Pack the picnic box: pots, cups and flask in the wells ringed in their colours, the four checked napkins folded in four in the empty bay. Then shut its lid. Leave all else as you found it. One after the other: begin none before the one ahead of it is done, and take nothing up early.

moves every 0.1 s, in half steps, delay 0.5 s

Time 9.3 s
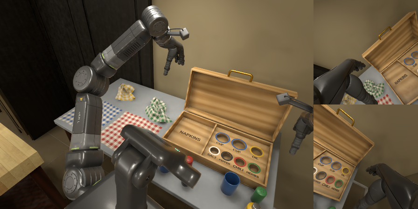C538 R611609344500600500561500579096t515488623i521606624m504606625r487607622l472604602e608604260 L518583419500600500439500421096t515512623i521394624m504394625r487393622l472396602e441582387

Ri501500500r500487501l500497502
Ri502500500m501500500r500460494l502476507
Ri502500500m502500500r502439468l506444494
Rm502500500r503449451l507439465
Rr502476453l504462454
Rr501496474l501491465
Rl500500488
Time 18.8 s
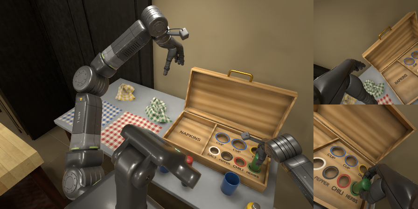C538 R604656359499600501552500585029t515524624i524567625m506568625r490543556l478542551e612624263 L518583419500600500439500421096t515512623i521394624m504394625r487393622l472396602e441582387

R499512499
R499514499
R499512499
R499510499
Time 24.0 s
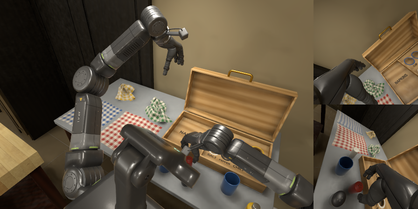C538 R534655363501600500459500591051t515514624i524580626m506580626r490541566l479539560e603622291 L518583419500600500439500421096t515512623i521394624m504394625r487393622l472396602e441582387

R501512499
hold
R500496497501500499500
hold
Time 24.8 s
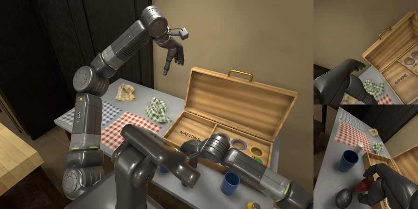C538 R534665363500600500459500591051t515514624i524580626m506580626r490541566l479539560e604628291 L518583419500600500439500421096t515512623i521394624m504394625r487393622l472396602e441582387

Rt500505500i500495500m500495500
Rt500505500i500494500m500495500
Rt500504500i500494500m500495500
Rt500504500i500494500m500495500
Rt500504500i500494500m500495500
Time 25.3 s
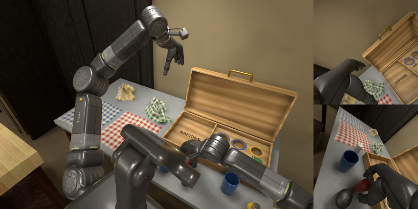C538 R533665363500600500459500591048t515515624i524579626m506578626r490541566l479539560e604628291 L518583419500600500439500421096t515512623i521394624m504394625r487393622l472396602e441582387

Rt500504500i500493500m500495500
Rt500501500i500498500m500499500
Rt501508498i499496498m500497498l500500499
Rt501517496i499493497m500494497r500500497l501500497
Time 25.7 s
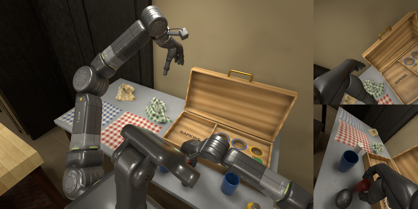C538 R533665363500600500459500591036t515521625i524571626m506572626r490541566l479539560e604628291 L518583419500600500439500421096t515512623i521394624m504394625r487393622l472396602e441582387

Rt502522494i499490497m500491496
Rm500491497r500500497l501501497
R500498497i498489497r500500497l501501497
hold
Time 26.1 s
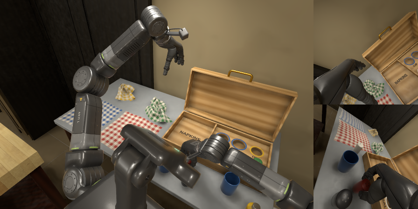C538 R533665363500600500459500591032t515521625i524567626m506569626r490541566l479539560e604628291 L518583419500600500439500421096t515512623i521394624m504394625r487393622l472396602e441582387

Rr500500497l500500498
Rr500500497l500500498
hold
Rr500501498l500501498
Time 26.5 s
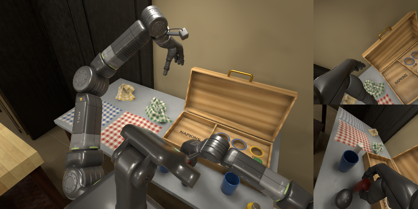C538 R533665363500600500459500591029t515524624i524567625m506568625r490541562l479539556e604628291 L518583419500600500439500421096t515512623i521394624m504394625r487393622l472396602e441582387

hold
hold
R500498497r499501499l500501499
hold
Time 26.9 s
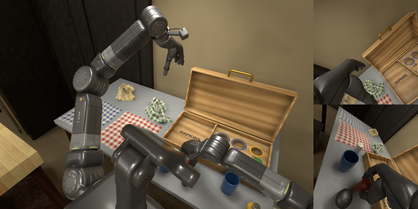C538 R534665363500600500459500591029t515524624i524567625m506568625r490540559l479540553e604628291 L518583419500600500439500421096t515512623i521394624m504394625r487393622l472396602e441582387

hold
R500488497r500501499
R500474497
R500456497
R500442497
R507430499500502500500
R518428499500506500500
R542446501500516500500
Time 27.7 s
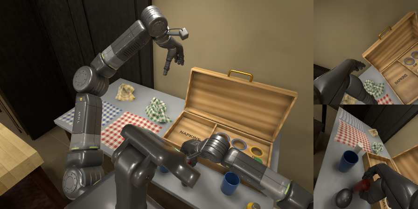C538 R534664363500600501459500591029t515524624i524567625m506568625r490542556l478541551e604628291 L518583419500600500439500421096t515512623i521394624m504394625r487393622l472396602e441582387

R565470502500522500500
R578488501500526500500
R582494502500528500500
R581498504500528500500e514498462
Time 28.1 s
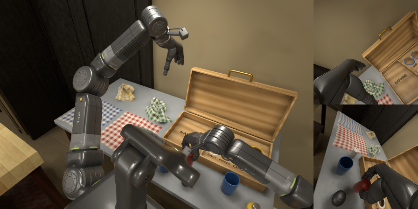C538 R535652363500600500460500592029t515524624i524567625m506568625r490543556l478542551e603622291 L518583419500600500439500421096t515512623i521394624m504394625r487393622l472396602e441582387

R579498502500528500500
R579496502500528500500
R579498502500528500500
R579498502500528500500
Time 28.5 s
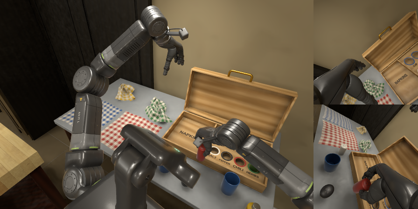C538 R548646364500600500475500597029t515524624i524567625m506568625r490543556l478542551e606619285 L518583419500600500439500421096t515512623i521394624m504394625r487393622l472396602e441582387

R581498504500528500500
R579498502499526499500
R576500502500526497500
R568512502501524499500
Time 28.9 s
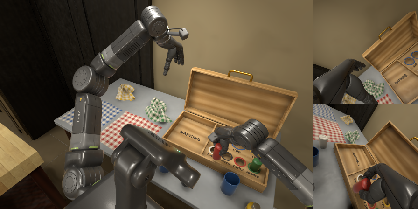C538 R565646365500600500495500600029t515524624i524567625m506568625r490543556l478542551e608619277 L518583419500600500439500421096t515512623i521394624m504394625r487393622l472396602e441582387

R557526502500520500500
R534534501500512500500
R514534500
R501528499
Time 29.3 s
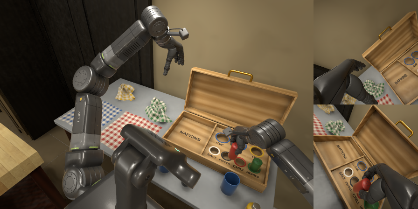C538 R582646366500600500515501599029t515524624i524567625m506568625r490543556l478542551e610620273 L518583419500600500439500421096t515512623i521394624m504394625r487393622l472396602e441582387

R499518499
R497508497500502500500
R499502499
hold
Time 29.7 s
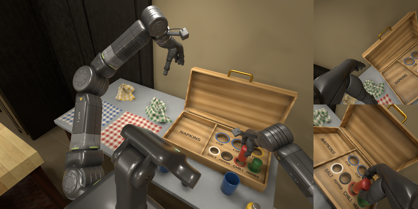C538 R592652366499600500527500596029t515524624i524567625m506568625r490543556l478542551e611622270 L518583419500600500439500421096t515512623i521394624m504394625r487393622l472396602e441582387

hold
hold
R497498500501500499500
R496498498
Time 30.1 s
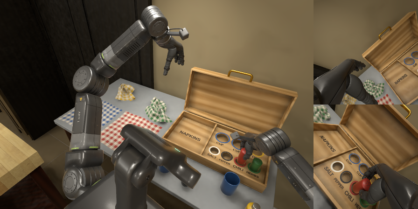C538 R592656366499600500527500596029t515524624i524567625m506568625r490543556l478542551e611625269 L518583419500600500439500421096t515512623i521394624m504394625r487393622l472396602e441582387

R496500498501500499500
R496502498501500499500
R496506498
R497510500501500499500
R499512499
R499514499
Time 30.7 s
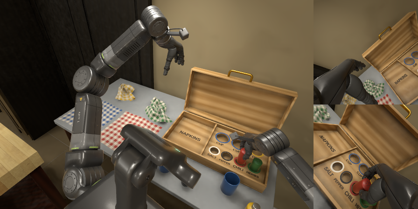C538 R592656367500600501527499596029t515524624i524567625m506568625r490543556l478542551e611625269 L518583419500600500439500421096t515512623i521394624m504394625r487393622l472396602e441582387

R499512499
R499512499
R499510499
R499510499
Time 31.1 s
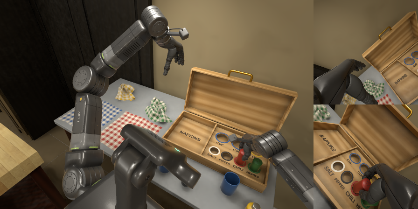C538 R592658367501600501527498596029t515524624i524567625m506568625r490543556l478542551e611625269 L518583419500600500439500421096t515512623i521394624m504394625r487393622l472396602e441582387

hold
hold
R499498499
hold
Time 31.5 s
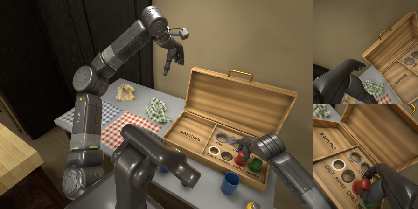C538 R592662367501600501527498596029t515524624i524567625m506568625r490543556l478542551e611627269 L518583419500600500439500421096t515512623i521394624m504394625r487393622l472396602e441582387

hold
Rt501510498i499495499m500495499
Rt500501500i500499500m500499500
Rt500499500i500501500m500501500
Rt500499500i500502500m500502500
Rt500499500i500502500m500502500
Rt500498500i500503500m500503500
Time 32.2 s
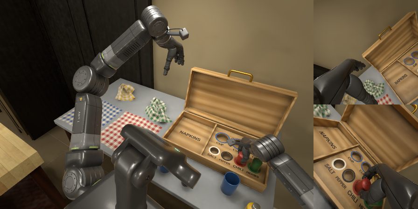C538 R592663367501600502527498596029t515524624i524567625m506568625r490543556l478542551e612628269 L518583419500600500439500421096t515512623i521394624m504394625r487393622l472396602e441582387

Rt500492500i500509500m500508500r500499502l500500502
Ri500509500m500508500r500498506l500499503
Ri500507500m500506500l501498506
Rr500499503
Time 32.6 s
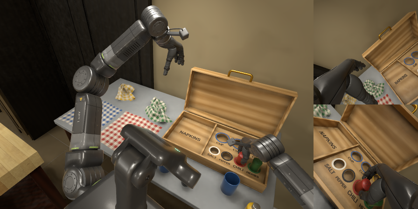C538 R592663367501600502527498596033t515522624i524569626m506570625r490543556l478542551e612628269 L518583419500600500439500421096t515512623i521394624m504394625r487393622l472396602e441582387

Rm500501500r500500502l500500503
Rr500500502l500500502
Rl500500502
Rr500500502
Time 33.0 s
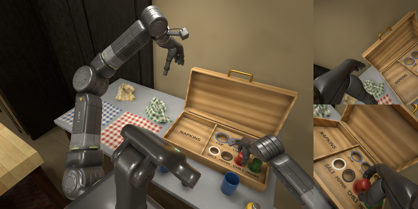C538 R592663367501600502527498596046t515516624i524577626m506577625r490541559l478541553e612628269 L518583419500600500439500421096t515512623i521394624m504394625r487393622l472396602e441582387

Rr500500502
hold
hold
R499488499r500500501l500499501
R499476499
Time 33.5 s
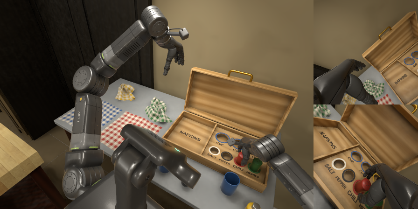C538 R592663367501600502527498596051t515513624i524579626m506580625r490541564l478540559e612628269 L518583419500600500439500421096t515512623i521394624m504394625r487393622l472396602e441582387

R499456499e497472506
R493444496500498500500e497468503
R469442488500494500500
R443452480500490500500
R419470472499486499500
R405488469499482499500
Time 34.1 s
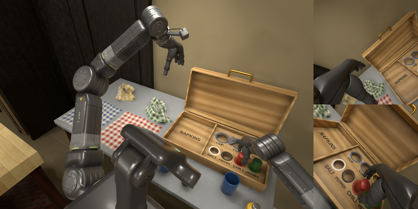C538 R592661367501600501527498596051t515513624i524579626m506580625r490540566l478539560e611627269 L518583419500600500439500421096t515512623i521394624m504394625r487393622l472396602e441582387

R399498466499480501500
R399500466499482501500
R402498466499482501500
R399498466499482501500
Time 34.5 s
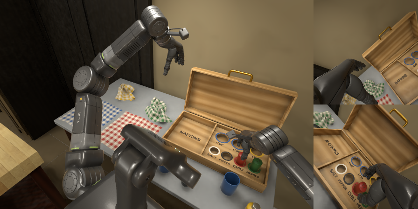C538 R586650365501600502524498597051t515513624i524580626m506580625r490540566l478539560e611621269 L518583419500600500439500421096t515512623i521394624m504394625r487393622l472396602e441582387

R399498466499482501500
R400498467499482501500
R403500468499482501500e482478542
R406506468500482500500
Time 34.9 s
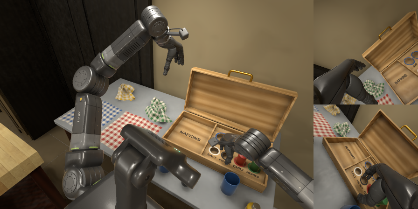C538 R566649358501600501511499599051t515513624i524580626m506580625r490540566l478539560e610619272 L518583419500600500439500421096t515512623i521394624m504394625r487393622l472396602e441582387

R431526474500486500500
R457544483499492501500
R482548492499496501500
R494540497
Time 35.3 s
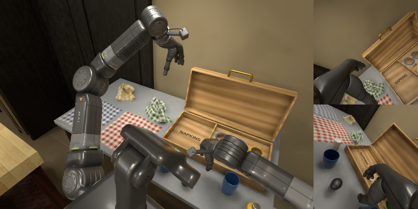C538 R545649351501600501498499600051t515513624i524580626m506580625r490540566l478539560e607616279 L518583419500600500439500421096t515512623i521394624m504394625r487393622l472396602e441582387

R500532497
R500528497
R500524497
R500520497
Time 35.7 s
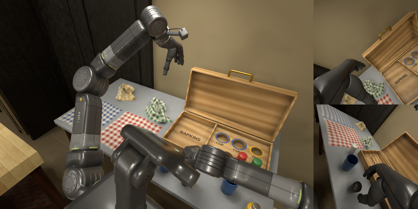C538 R530655346501600500488500599051t515513624i524580626m506580625r490540566l478539560e604615287 L518583419500600500439500421096t515512623i521394624m504394625r487393622l472396602e441582387

R500512497
hold
hold
hold
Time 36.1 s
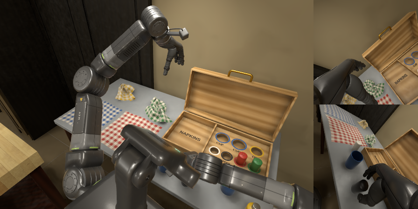C538 R529662346500600500487500599051t515513624i524580626m506580625r490540566l478539560e604620288 L518583419500600500439500421096t515512623i521394624m504394625r487393622l472396602e441582387

Rt500505500i500495500m500495500
hold
Rt500505500i500494500m500495500
Rt500504500i500494500m500495500
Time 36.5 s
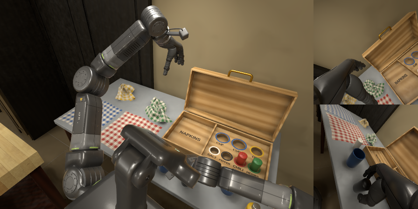C538 R529665346500600500487500599051t515513624i524580626m506580625r490540566l478539560e605622289 L518583419500600500439500421096t515512623i521394624m504394625r487393622l472396602e441582387

Rt500504500i500494500m500495500
Rt500504500i500494500m500495500
Rt500504500i500494500m500495500
Rt500504500i500494500m500495500
Rt500501500i499498500m500499500
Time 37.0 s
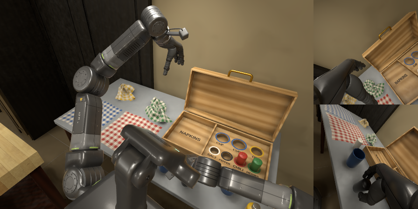C538 R529665346500600500487500599041t515518624i524574626m506574625r490540566l478539560e605622289 L518583419500600500439500421096t515512623i521394624m504394625r487393622l472396602e441582387

Rt501509498i499496498m500497498r500500499l501501499
Rt501517496i499493497m500494497r500500497l501500497
Rt502522495i499490497m499491497l501500497
Rt502520495r500500497l501500497
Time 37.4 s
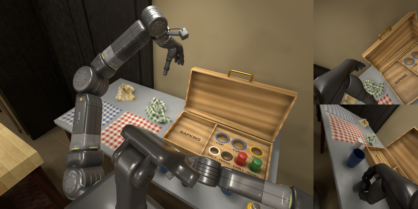C538 R529665346500600500487500599032t515521625i524567626m506569626r490540566l478539560e605622289 L518583419500600500439500421096t515512623i521394624m504394625r487393622l472396602e441582387

Rt502520495i498489498m500490497r500500497l501501497
Ri498489497
Rr500500497l500500498
Rr500500497l500500498
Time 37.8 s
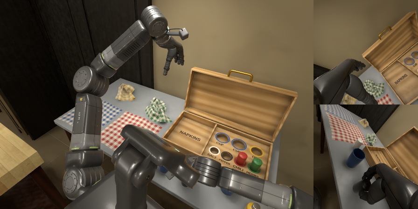C538 R529665346500600500487500599029t515523624i524566625m506568625r490540564l479539558e605622289 L518583419500600500439500421096t515512623i521394624m504394625r487393622l472396602e441582387

R499496499
R499488499r500501497l500501498
R501476499
R501458499
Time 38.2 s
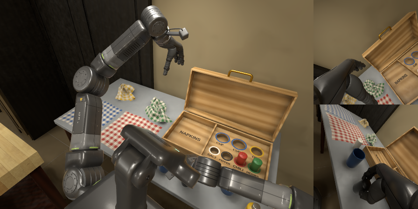C538 R529665346500600500487500599029t515523624i524566626m507568625r490540561l479540555e605622289 L518583419500600500439500421096t515512623i521394624m504394625r487393622l472396602e441582387

R501444499r499501499l500501499
R504432502500502500500
R513428505
R535446517500506500500r500502499
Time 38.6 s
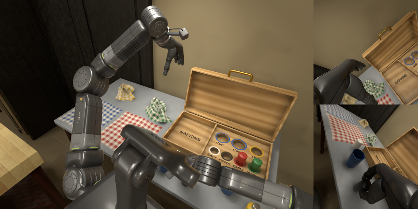C538 R529664346500600500487500599029t515523624i524566626m507568625r490541558l479540552e605622289 L518583419500600500439500421096t515512623i521394624m504394625r487393622l472396602e441582387

R554468528500512500500e511492473
R567488536501514501500
R570494536501514501500
R570498536500514500500
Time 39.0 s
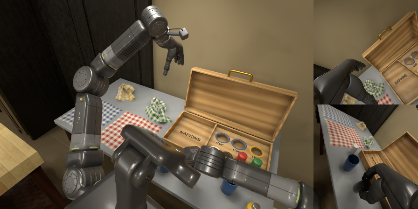C538 R530652347500600500488500599028t515523624i524566626m507568625r490542556l478541551e604615288 L518583419500600500439500421096t515512623i521394624m504394625r487393622l472396602e441582387

R568498537501514499500
R568498537501514499500
R568498537500514500500
R567498536500514500500
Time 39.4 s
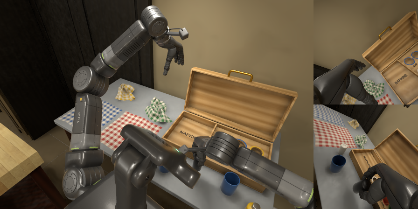C538 R542646353500600500496500600028t515523624i524566626m507568625r490543556l478541551e605613283 L518583419500600500439500421096t515512623i521394624m504394625r487393622l472396602e441582387

R567498536501514499500
R568498537501514499500
R567500536501514499500
R560512531500512500500
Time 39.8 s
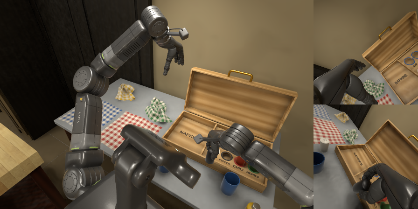C538 R557646362500600500506500600028t515523624i524566626m507568625r490543556l478541551e607616280 L518583419500600500439500421096t515512623i521394624m504394625r487393622l472396602e441582387

R547526524500510500500
R528532515e503512497
R511532506
R503524500
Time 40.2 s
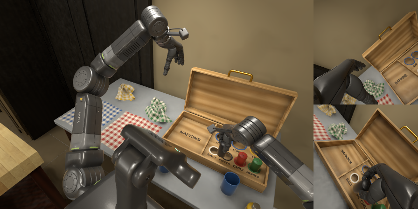C538 R571647370500600500516500599028t515523624i524566626m507568625r490543556l478541551e608618280 L518583419500600500439500421096t515512623i521394624m504394625r487393622l472396602e441582387

R499520499
hold
R500502497
hold
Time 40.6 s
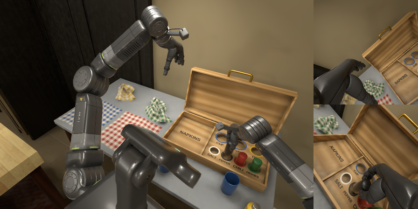C538 R580652375499600500522501598028t515523624i524566626m507568625r490543556l478541551e608620281 L518583419500600500439500421096t515512623i521394624m504394625r487393622l472396602e441582387

hold
hold
R497500497
R496502498501500499500
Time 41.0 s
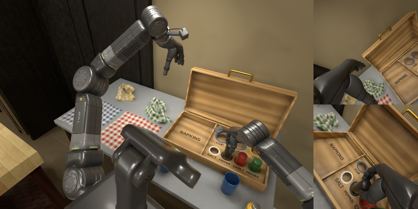C538 R580656375500600500522500598028t515523624i524566626m507568625r490543556l478541551e608622280 L518583419500600500439500421096t515512623i521394624m504394625r487393622l472396602e441582387

R496504498
R497504500
R499508499
R499512499t503520494
R500514497
R500512497
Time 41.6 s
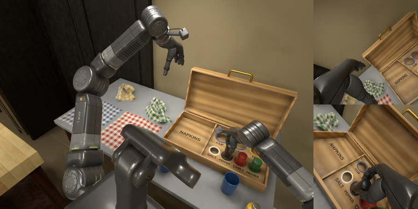C538 R580656375500600500522500598028t515523624i524566626m507568625r490543556l478541551e608623280 L518583419500600500439500421096t515512623i521394624m504394625r487393622l472396602e441582387

R500512497
R499512499
R499512499
R499510499
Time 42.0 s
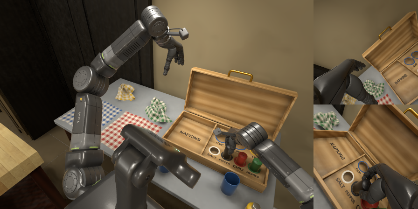C538 R579659375500600500522499598028t515523624i524566626m507568625r490543556l478541551e608624280 L518583419500600500439500421096t515512623i521394624m504394625r487393622l472396602e441582387

hold
hold
hold
Rt501510498i499495499m499495499
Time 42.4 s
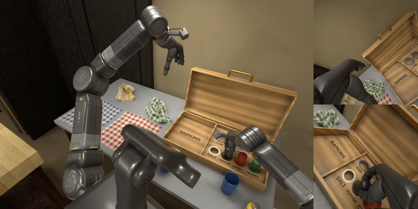C538 R580662375500600500522500598028t516523624i524566626m507567625r490543556l478541551e609625280 L518583419500600500439500421096t515512623i521394624m504394625r487393622l472396602e441582387

Rt501500500i500499500m500499500
Rt500499500i500501500m500501500
Rt500499500i500502500m501502500
Rt500499500i500502500m500503500
Rt500498500i500503500m500503500
